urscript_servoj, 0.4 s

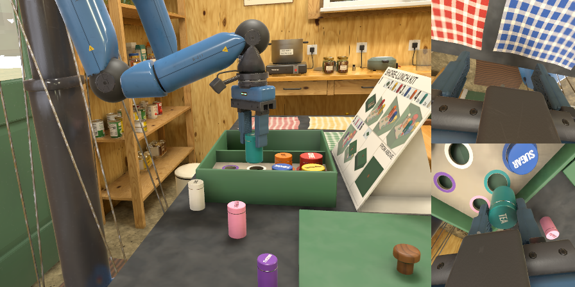R joints -8 8 103 0 -111 -41, 470 -158 140, 0 0 -100, 76 -65 0, 39. L joints 39 9 104 0 -113 -39, 387 468 156, 0 0 -100, 0 -100 0, 94. Torso joints 778. Base. Camera 550 -954 357, -20 94 -27, 98 19 -5
servoj([-0.1483, 0.1320, 1.7941, -0.0037, -1.9297, -0.7150]) # right
rq_move(149) # right
servoj([0.6873, 0.1507, 1.8235, -0.0010, -1.9742, -0.6884]) # left
rq_move(0) # left
set_torso([0.778])
set_base([0.000, 0.000, 0.0000])

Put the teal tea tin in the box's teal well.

servoj([-0.1772, 0.1046, 1.7057, 0.0012, -1.8140, -0.6843]) # right
rq_move(165) # right
set_base([0.000, 0.000, 0.0001])
